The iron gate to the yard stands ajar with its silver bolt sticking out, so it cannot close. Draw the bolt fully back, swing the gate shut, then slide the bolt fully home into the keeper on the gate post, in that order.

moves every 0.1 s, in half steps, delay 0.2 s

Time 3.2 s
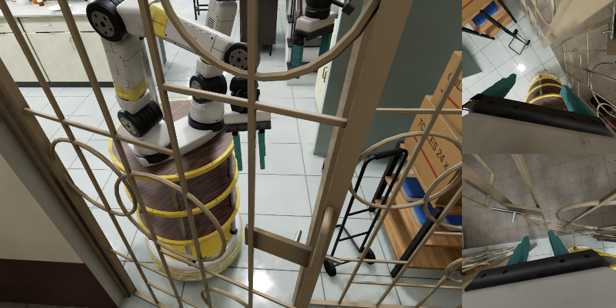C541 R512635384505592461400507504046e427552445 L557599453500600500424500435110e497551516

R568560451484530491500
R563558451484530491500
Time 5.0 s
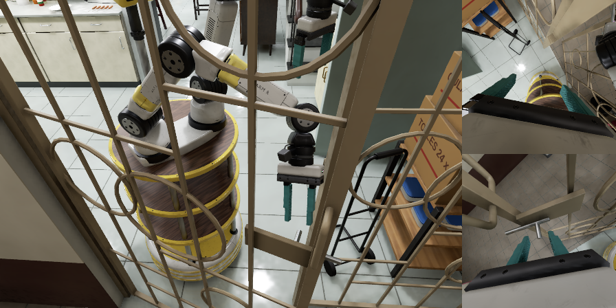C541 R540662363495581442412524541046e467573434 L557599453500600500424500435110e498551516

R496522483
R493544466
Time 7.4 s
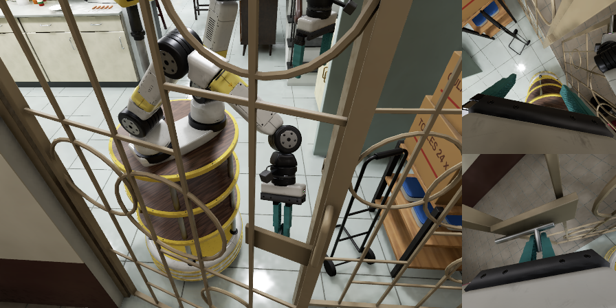C541 R529675359496581442412525540013e464572431 L557599453500600500424500435110e497551516

hold
hold
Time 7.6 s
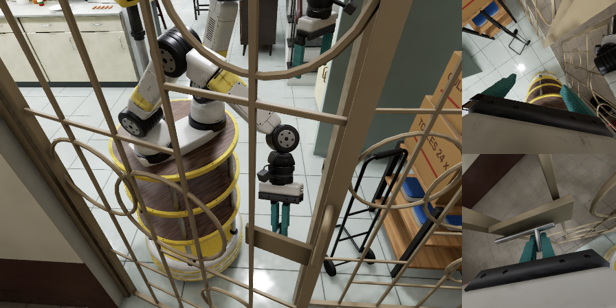C541 R528675359496581442412525540013e463571432 L557599453500600500424500435110e497551516

hold
R481498518501500501500
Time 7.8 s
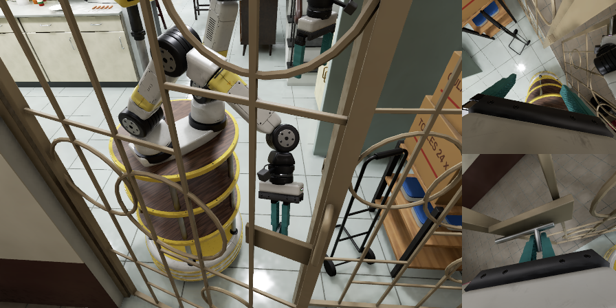C541 R528675360496581442412525540013e463571432 L557599453500600500424500435110e497551516

R489498536501496501500
R500498562501492501500
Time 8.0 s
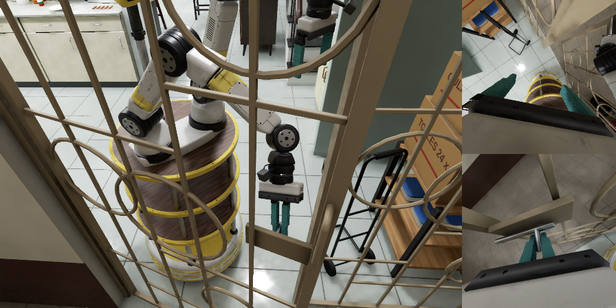C541 R528675360496581442412525540013e463571432 L557599453500600500424500435110e497551516

R506498580501490501500
R508498596501488501500
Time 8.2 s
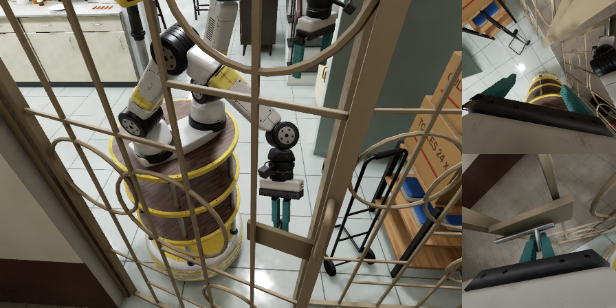C541 R530675364498581442411525538013e463570434 L557599453500600500424500435110e497551516

R507498603501486501500
R505498605501486501500
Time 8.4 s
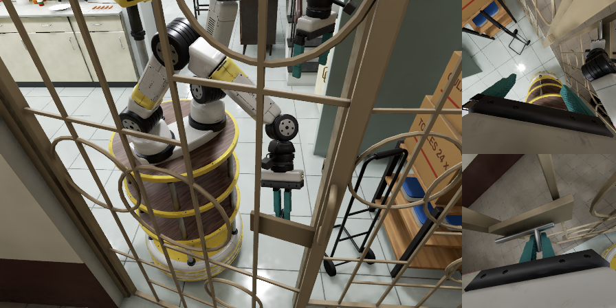C541 R532675374501581441409525533013e463569437 L557599453500600500424500435110e497551516

R503498605501486501500
R500498605501486501500
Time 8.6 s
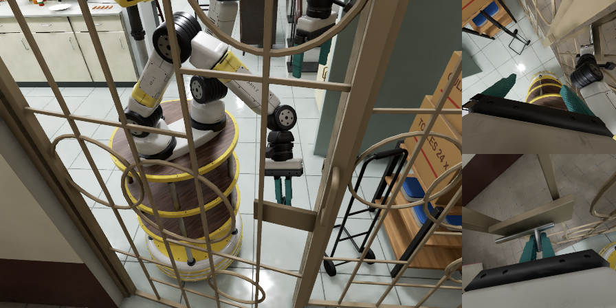C541 R535675385504581442407525528013e463567442 L557599453500600500424500435110e497551516

R497498605501486501500
R494498594501488501500e494490524
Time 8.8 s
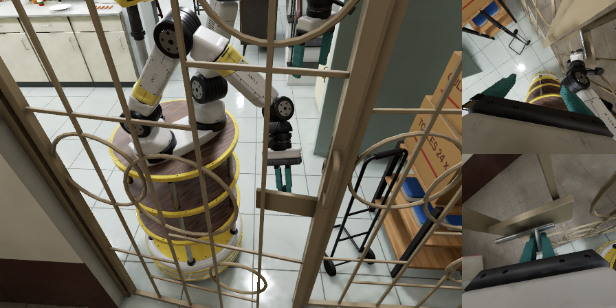C541 R537675396508581442406525522013e463565447 L557599453500600500424500435110e497551516

R490498580501490501500
R487498559501492501500
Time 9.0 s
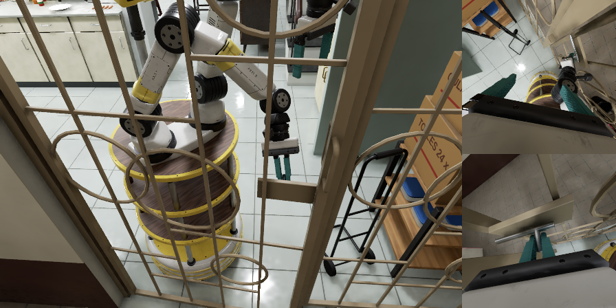C541 R538675408511581442405525517013e463564451 L557599453500600500424500435110e497551516

R487498545501494501500
R486498530
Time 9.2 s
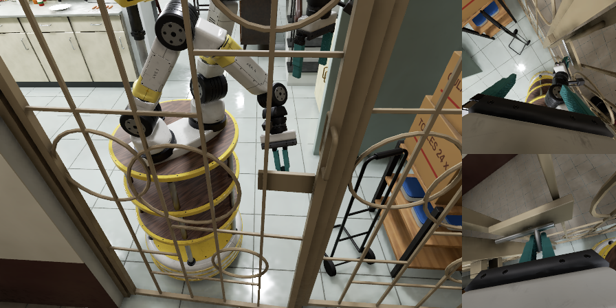C541 R539675415513581443404525513013e462563454 L557599453500600500424500435110e497551516

R486498522501498501500
R485498516
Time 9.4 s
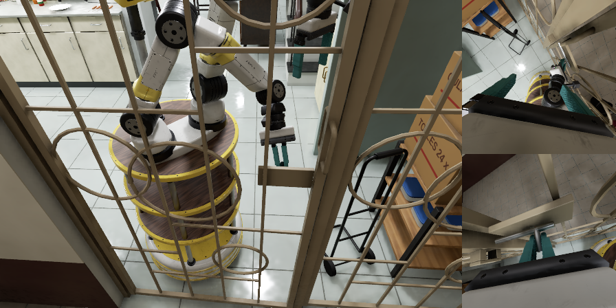C541 R539675421515581443404525510013e462562456 L557599453500600500424500435110e497551516

R487498515500500500500
R485498514500500500500
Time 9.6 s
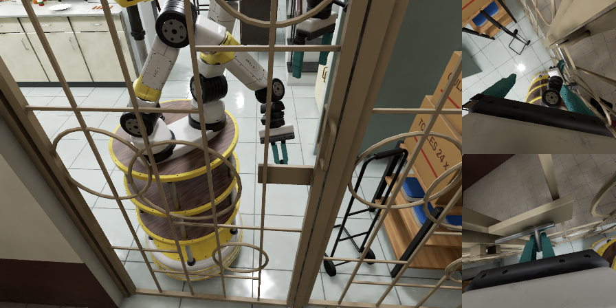C541 R539675423515581444404525509013e462562457 L557599453500600500424500435110e497551516

R486498512
R486498509500500503500
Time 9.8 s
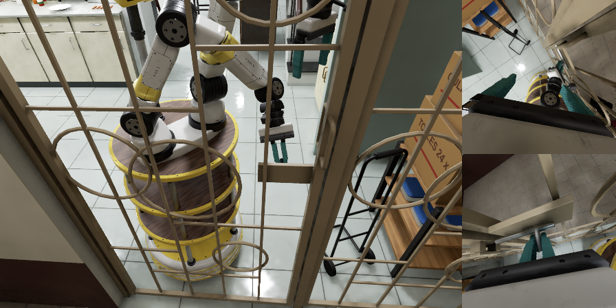C541 R539675425516581444403525509013e462562457 L557599453500600500424500435110e497551516

R485498508
hold
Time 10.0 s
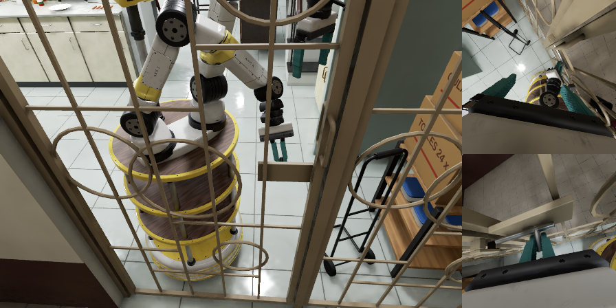C541 R539675426516581444403525508013e462562458 L557599453500600500424500435110e497551516

R485498508500500500500
hold
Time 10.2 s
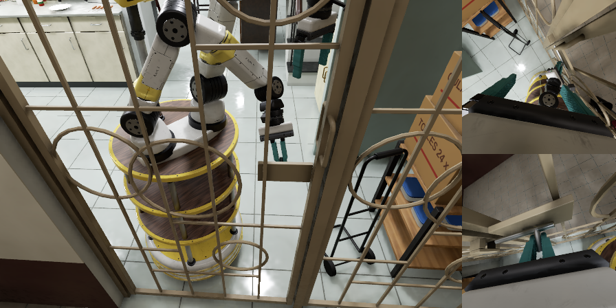C541 R539675426516581444403524508013e462562458 L557599453500600500424500435110e497551516

hold
R497498506
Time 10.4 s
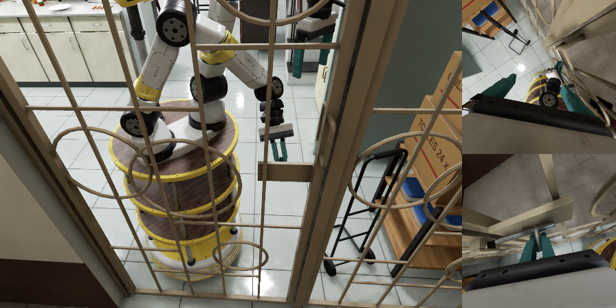C541 R539675426516581444403524508013e462562458 L557599453500600500424500435110e497551516

R510498507
R529498504
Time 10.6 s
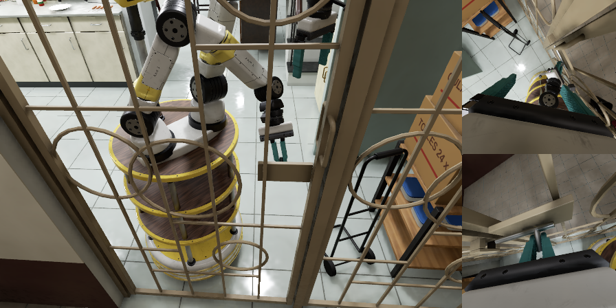C541 R539675426516581444403524508013e462562458 L557599453500600500424500435110e497551516

R545498503
R552498501
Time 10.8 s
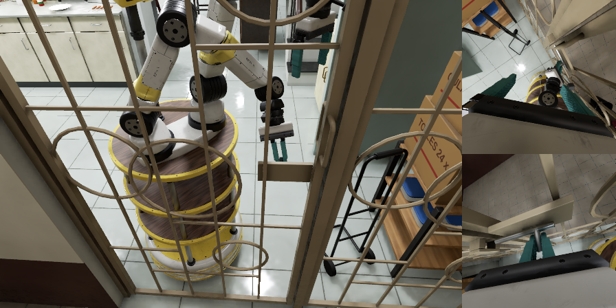C541 R539675426515581444403524508013e463562458 L557599453500600500424500435110e497551516

R551498503 L499500501
R544498502
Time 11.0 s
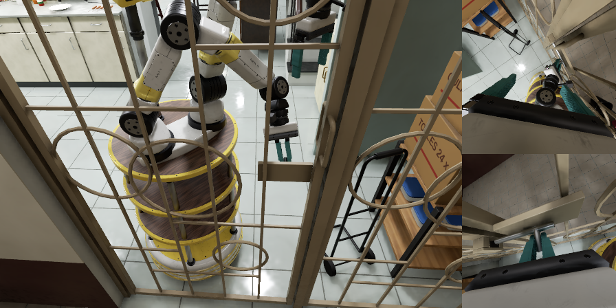C541 R544675425515581444403523508013e465564458 L557599453500600500424500435110e498551515

R537498504
R531498504 L499498501
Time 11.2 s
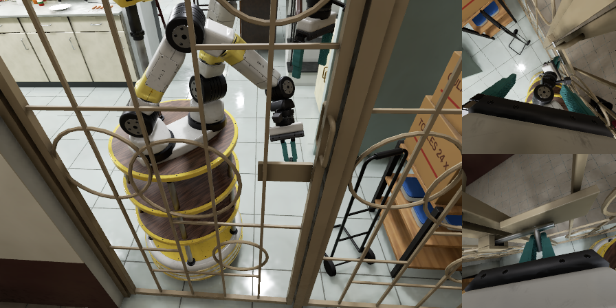C541 R548675425514581444403523508013e468566457 L557599453500600500424500435110e498551515

R526498504
hold
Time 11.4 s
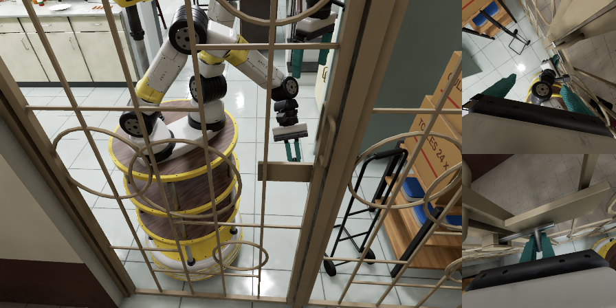C541 R551675425514581444403523508013e470567457 L557599453500600500424500435110e498551515

R517498505
hold
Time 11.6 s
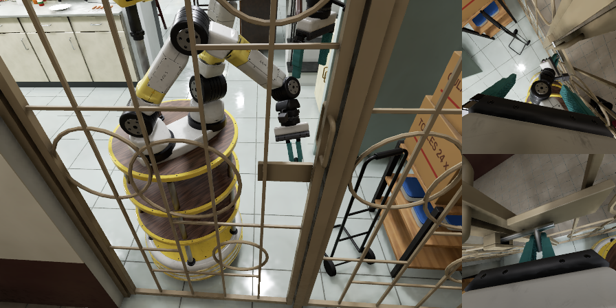C541 R552675425514581444403523508013e471568457 L557599453500600500424500435110e498551515

hold
R507498504501500496532
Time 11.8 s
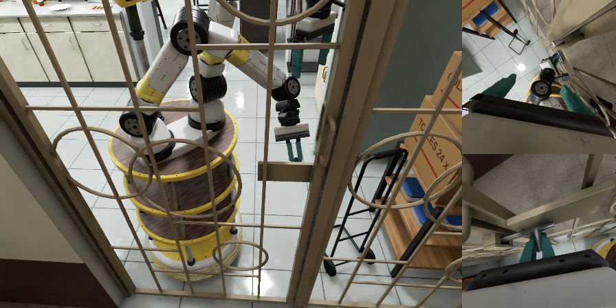C541 R552675425514581444403523508013e471568457 L557599453500600500424500435110e498551515

R497498503
R496498502
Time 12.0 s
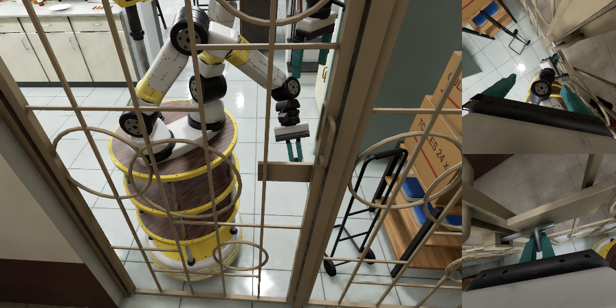C541 R552675425515581444403523508013e471568457 L557599453500600500424500435110e498551515

R496494504
R492480515 L496498502
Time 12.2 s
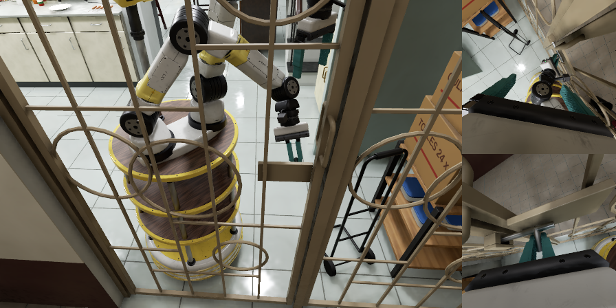C541 R552675425516581444403524508013e470567457 L557599453500600500424500435110e498551515

R489464527
R487450545
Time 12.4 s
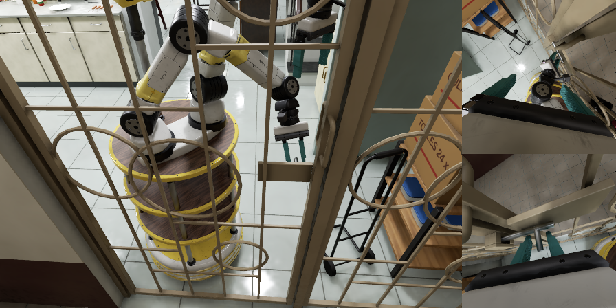C541 R551674425516581444403524508045e470567457 L557599453500600500424500435110e498551516

R486444557
R485448567
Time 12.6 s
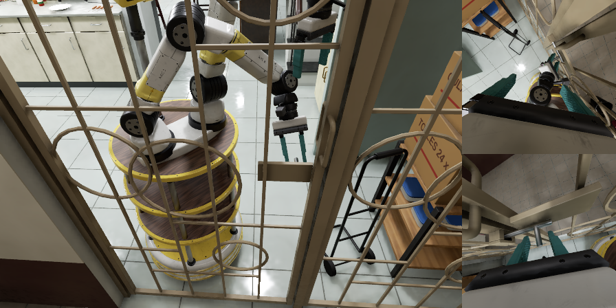C541 R550670429516581444403524508045e468565459 L557599453500600500424500435110e498551516

R485456567
R487468559 L496498499
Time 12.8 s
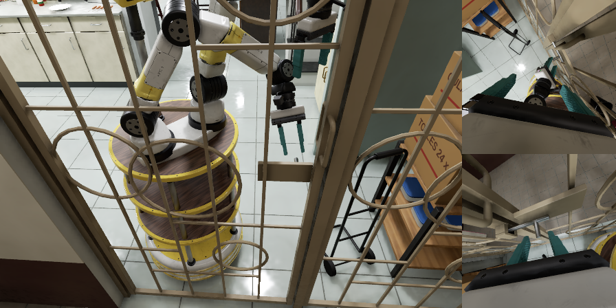C541 R549664436516581444403525508045e464563461 L557599453500600500424500435110e498551516

R491480543
R494490522
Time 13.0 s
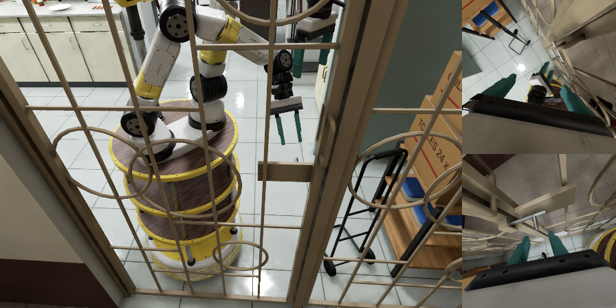C541 R548660442516581444403525508045e462561464 L557599453500600500424500435110e498551515

R496496507
hold
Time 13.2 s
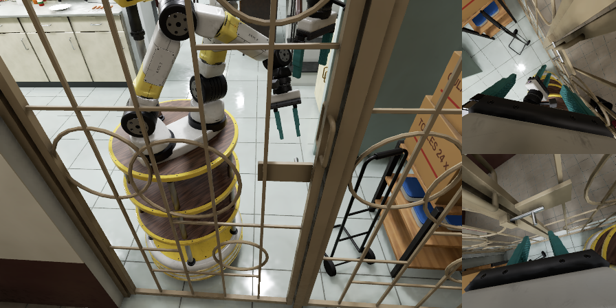C541 R547658447516581444403525508045e461560466 L557599453500600500424500435110e498551515

hold
hold
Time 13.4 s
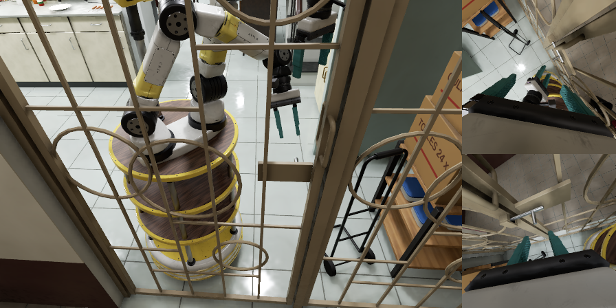C541 R547657448516581444403524508045e461560466 L557599453500600500424500435110e498551515

hold
hold
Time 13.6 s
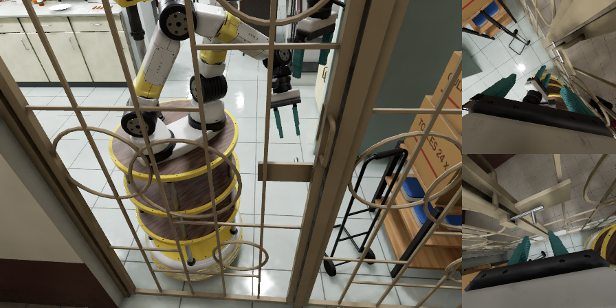C541 R547657448516581444403524508045e461560466 L557599453500600500424500435110e498551515

hold
hold
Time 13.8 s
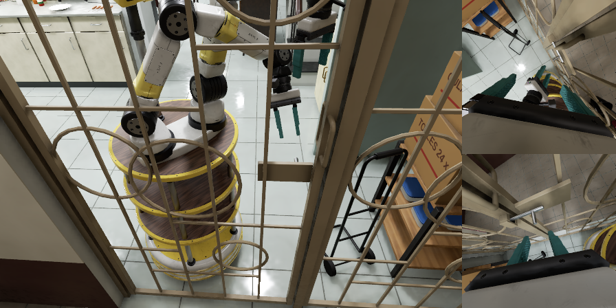C541 R547657448516581444403524508045e461560466 L557599453500600500424500435110e498551515

hold
hold
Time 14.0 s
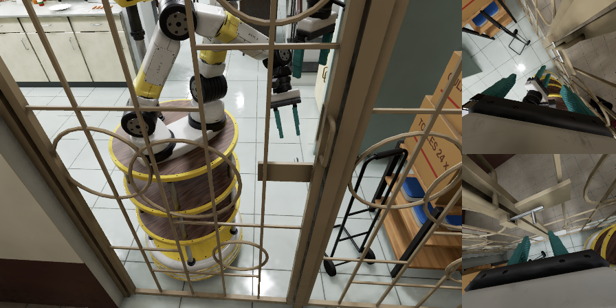C541 R547657448516581444403524508045e461560466 L557599453500600500424500435110e498551515

hold
hold
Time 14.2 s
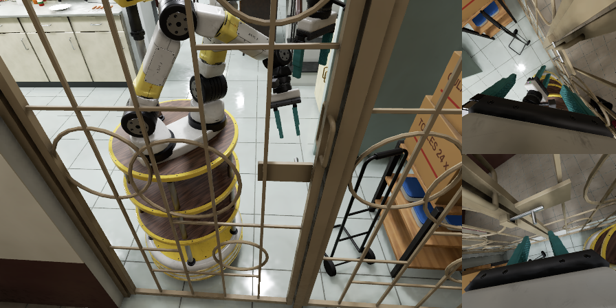C541 R547657448516581444403524508045e461560466 L557599453500600500424500435110e498551515

hold
hold
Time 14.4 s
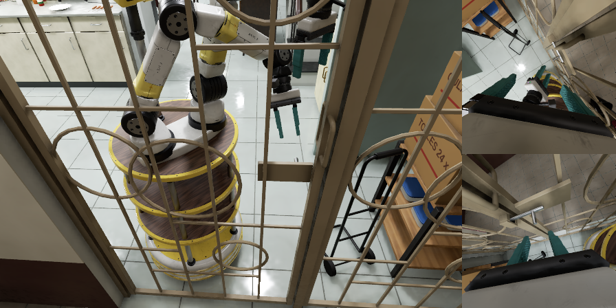C541 R547657448516581444403524508045e461560466 L557599453500600500424500435110e498551515

hold
hold
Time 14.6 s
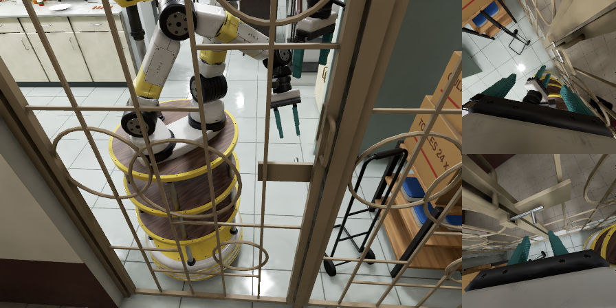C541 R547657448516581444403524508045e461560466 L557599453500600500424500435110e498551515

done
